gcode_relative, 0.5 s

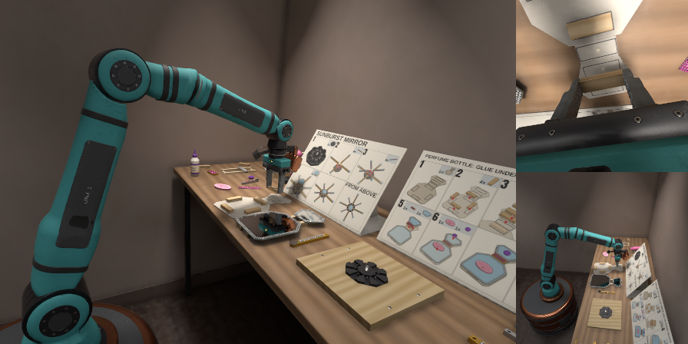R 778 5 54, 0 0 -100, 3 100 0, 59. Base. Camera 68 -783 408, 60 76 -27, 79 -61 6

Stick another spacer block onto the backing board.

G91 G1 X0.3 Y-1.2 Z-30.2 A0.0 B0.0 C0.0 S49.3
